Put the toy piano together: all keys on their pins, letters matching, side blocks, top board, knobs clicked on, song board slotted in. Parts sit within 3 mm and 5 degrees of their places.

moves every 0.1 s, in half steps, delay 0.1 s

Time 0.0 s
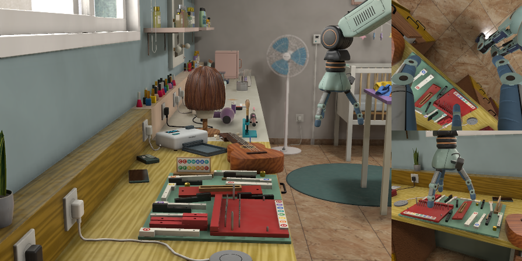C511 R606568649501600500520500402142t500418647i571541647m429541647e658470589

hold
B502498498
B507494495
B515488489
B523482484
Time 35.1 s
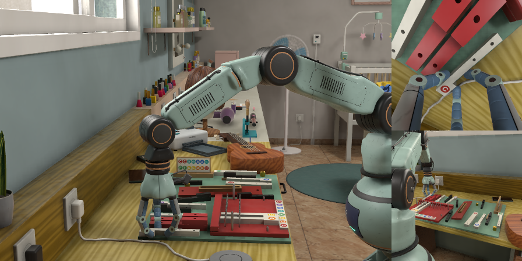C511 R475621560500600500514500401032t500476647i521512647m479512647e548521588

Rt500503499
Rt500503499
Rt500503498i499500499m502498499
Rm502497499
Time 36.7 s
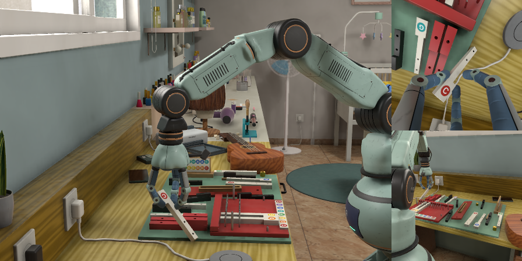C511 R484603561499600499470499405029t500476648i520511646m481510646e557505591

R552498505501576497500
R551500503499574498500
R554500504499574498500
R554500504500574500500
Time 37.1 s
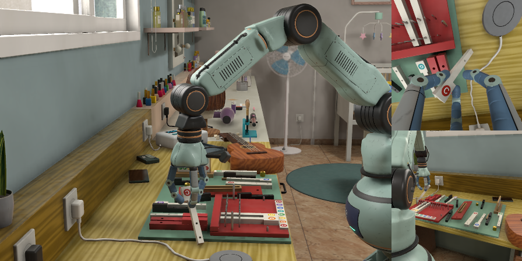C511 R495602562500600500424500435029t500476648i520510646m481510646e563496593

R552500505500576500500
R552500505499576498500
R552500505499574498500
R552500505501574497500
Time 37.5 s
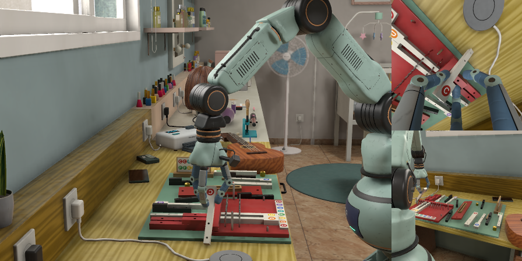C511 R507602563500600500401499487029t500476648i520510646m481510646e570489594

R554500504501574497500
R552500505500574500500
R552500505500574500500
R554500504499576498500
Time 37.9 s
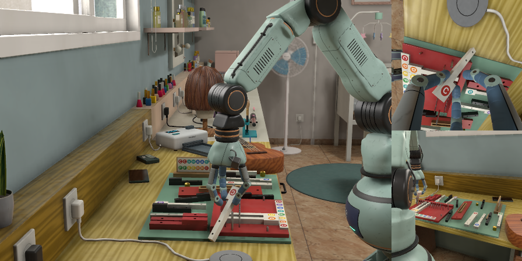C511 R519602564500600500409499542029t500477648i520510646m481510646e576483596

R552500505499574498500t500501498i500501500m499503501
R552500505500572500500t500501497m498504502
R554502504502574499500t500502496m498505502
R551502503500572500500t500501499m499502501
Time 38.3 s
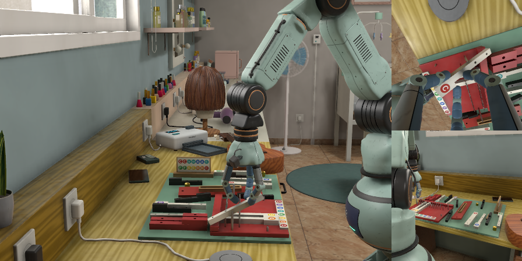C511 R530602565500600500445499584030t500478645i520511647m480513647e582479598

R540512504500560500500t500499501m500499499
R531526504499546498500t500499502m501497499
R516530501499526498500t500499502
R504526500500508500500
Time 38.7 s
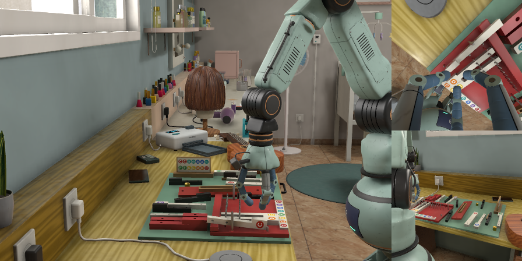C511 R539606566500600500483500599030t500477646i520511647m480512647e585477598

R503516501
hold
R500500500
hold
hold
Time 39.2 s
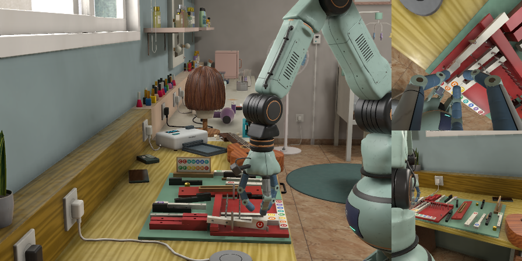C511 R539609566500600500484500599030t500477647i520511647m480512647e583478597

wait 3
R490492498501506502500
R480486497501512506500
R465490493500522513500
R452500491499528516500
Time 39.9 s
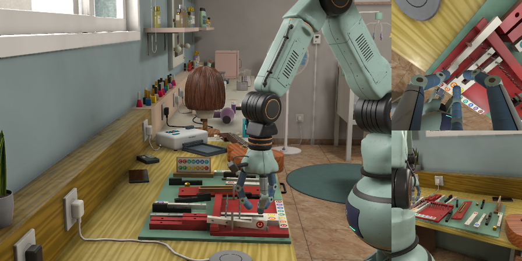C511 R537607565498600501489499599030t500477647i520511647m480512647e584478597

R460510492499524512500
R476516497499514507500
R490512498498506505500
R497504499499502503500
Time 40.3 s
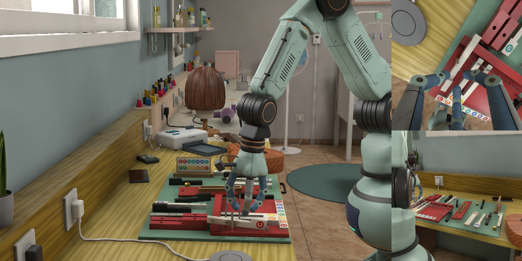C511 R528609564490599501506499600030t500477647i520511647m480512647e581480596

R500500500
hold
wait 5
R500506500
R500514500
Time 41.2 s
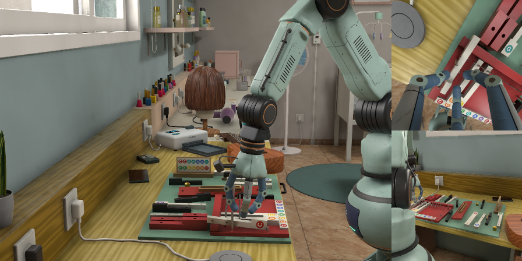C511 R528609564488599501506500600030t500477647i520511647m480512647e581480596

R500520500
R498522501
R498520501
R498518501
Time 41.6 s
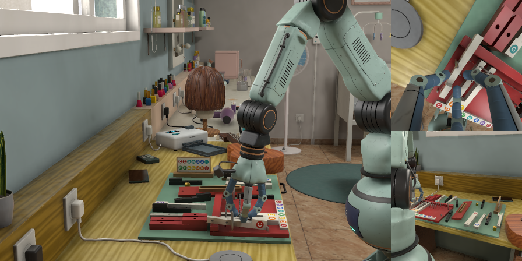C511 R528613564488599501506500600030t500477647i520511647m480512647e578482594

R498514501
R497508499
hold
hold
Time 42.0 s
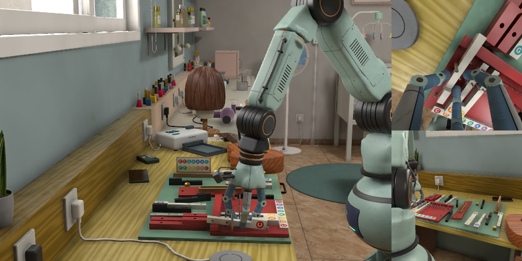C511 R527616564488599501506500600030t500477647i520511647m480512647e576484593

hold
Rt500506500i495497500m505497500
hold
hold
Rt500504499
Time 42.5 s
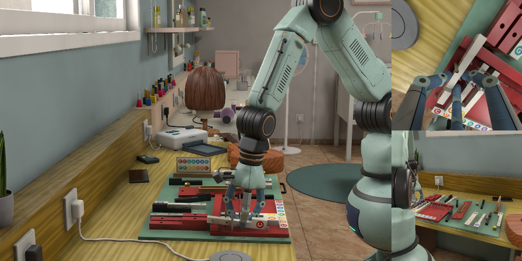C511 R527616564488599501506500600022t500481647i516509647m484509647e576484593

Rt500505499
Rt500506498
Rt500507497i499499500
Rt500508496i498498499m502498499
Rt500508495
Ri498497499m502496498
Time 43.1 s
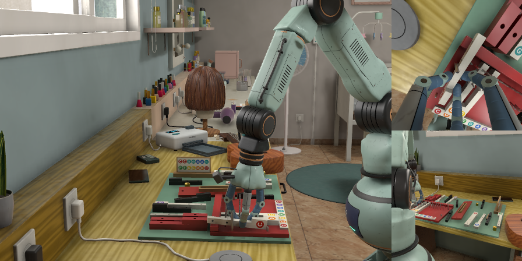C511 R527616563488599501506500600020t500483647i515509647m485510647e576484593

Rm502495498
Ri498497498
R501496502
R501482502
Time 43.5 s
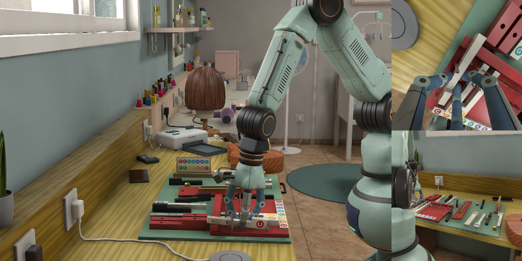C511 R527616564488599501506500600019t500483646i515509647m485509646e576484593

R499462503
R496436509502496499500
R490424519502488499500
R470446547504474498500
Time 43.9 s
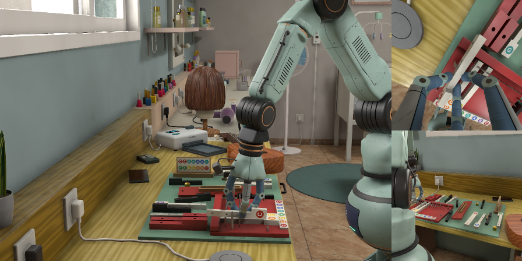C511 R527608564489599502505499600018t500483646i514509646m485509646e581480596

R451476575505458497500
R437494591506448495500
R433498600506442495500
R430500604504438495500
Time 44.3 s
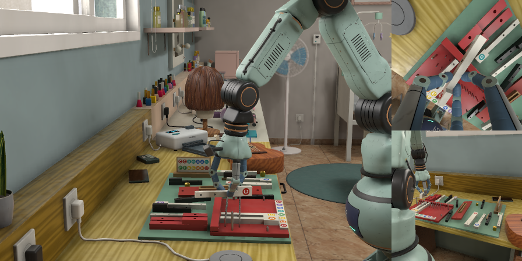C511 R518601579491600501477497597018t500483646i514509646m485509646e581478603

R431500606504438495500
R433500605504440495500
R432500603505440497500
R431500601505440497500
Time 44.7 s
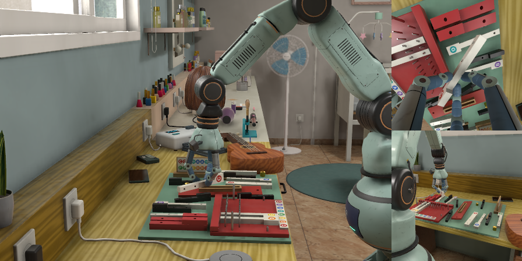C511 R502601602495600500436497577018t500483646i514509646m485509646e573483611

R434500602504440495500
R431510606503438496500
R433524600501440497500
R441550587501448497500
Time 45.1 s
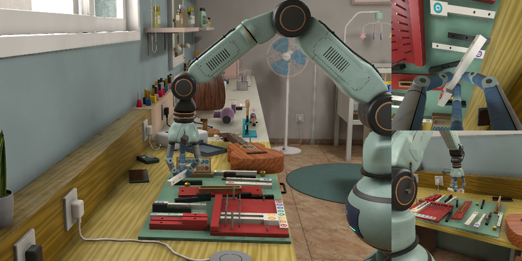C511 R489601621498600500411498546018t500483646i514509646m485509646e563493619

R453570570502458499500
R472562542502474499500
R489538517
R498518501
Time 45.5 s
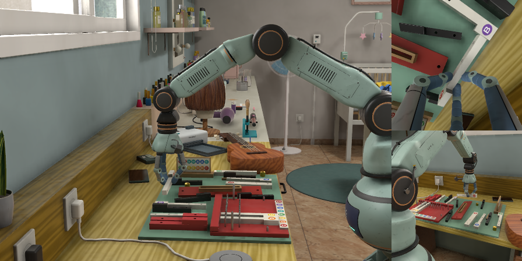C511 R477614640501600499401501511018t500483646i514509646m485509646e552508627

hold
R501500497501500502500
hold
hold
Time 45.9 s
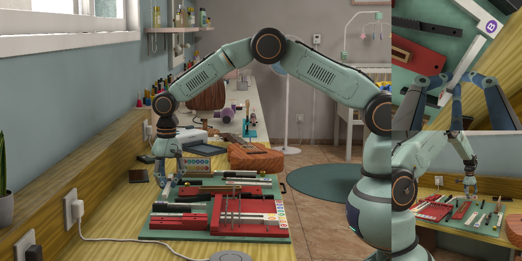C511 R477616640500600500401500510018t500483646i514509646m485509646e551510627

R500500500
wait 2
R501510502495498503500
R501520502490498507500
R501522502490498507500
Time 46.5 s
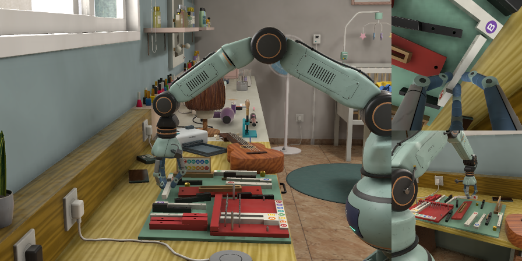C511 R477617640499600499400499510018t500483646i514509646m485509646e551510627

R501518502
R502512499
R500508500
hold
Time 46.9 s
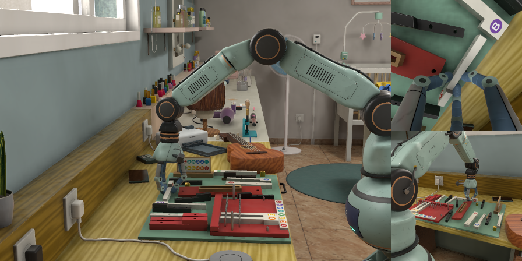C511 R477621640496600494400496509018t500483646i514509646m485509646e551510629

R500502500
hold
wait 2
Rt500500501i501500500m500500501
Rt500499500i499500500m501500500
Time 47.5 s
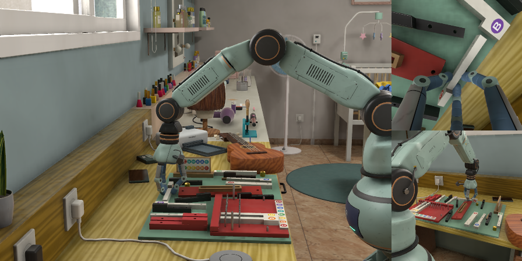C511 R477621640496600494400496509018t500483646i514509646m485509646e551511629

Rt500498500i502501500m498501500
Rt500497499i504502500m496502499
hold
Rm497501500
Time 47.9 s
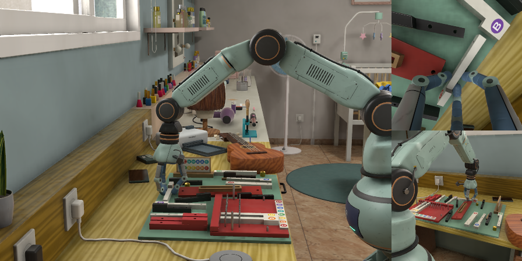C511 R477621640496600494400496509023t500480646i516510646m484510646e551511629

Rt500499500i502501500m498501500
Rt500498501
Ri502500501
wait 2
R500490500
R501474502m499500501
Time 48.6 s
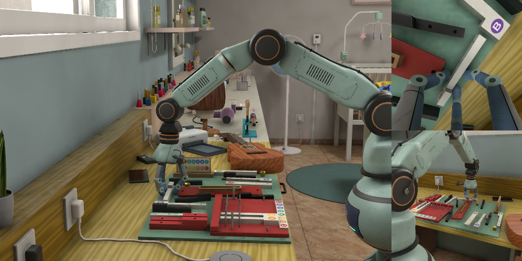C511 R477621640496600494400496509030t500477646i520512647m480512646e551511629

R502456508501500502500
R507448517503500505500
R512462532508502507500
R517482545510502506500
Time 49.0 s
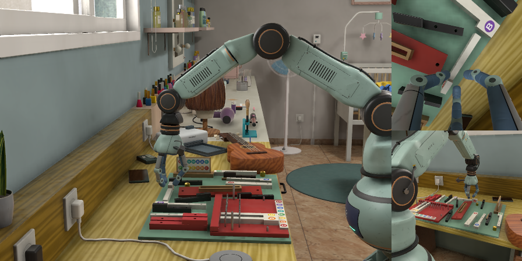C511 R477613642494600495401494509031t500477646i520512647m479512647e554505629

R512498536507500505500
R506504520505500504500
hold
hold
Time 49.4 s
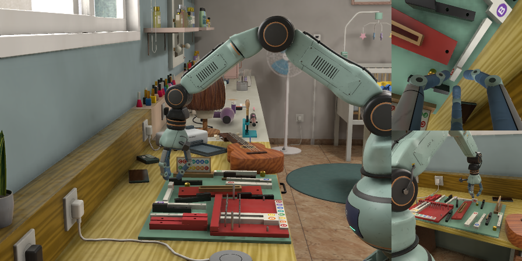C511 R480611649489599501401489509031t500477646i520512647m479512647e558501630

hold
Ri491495500m509495500
hold
hold
hold
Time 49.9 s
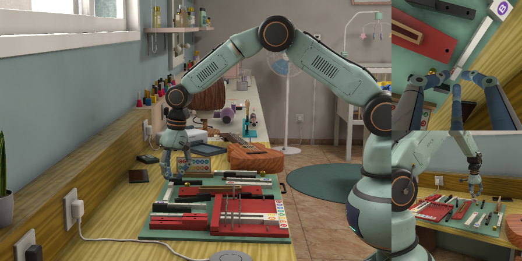C511 R480611649489599501401489509022t500477646i515509647m485509647e558501630

hold
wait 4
R500508500
R502516499
R502518499
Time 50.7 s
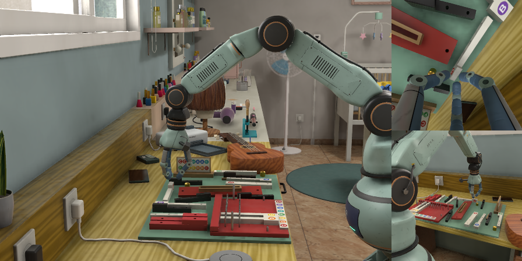C511 R480612649489599501401489509017t500477646i511507647m488507647e557502631

R500516500
R501514502
R500510500
R498506501
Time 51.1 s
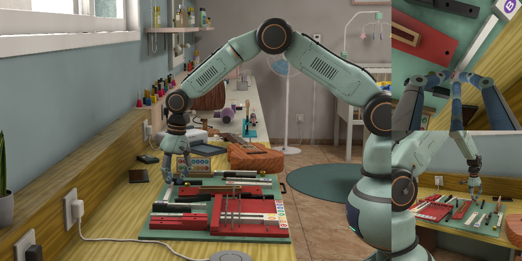C511 R480615649489599501401489509017t500477646i511507647m488507647e556503631

R494504501
R491504500i501500499m500501499
R489504501i501501500m499502500
R488504502i502502500m499504500
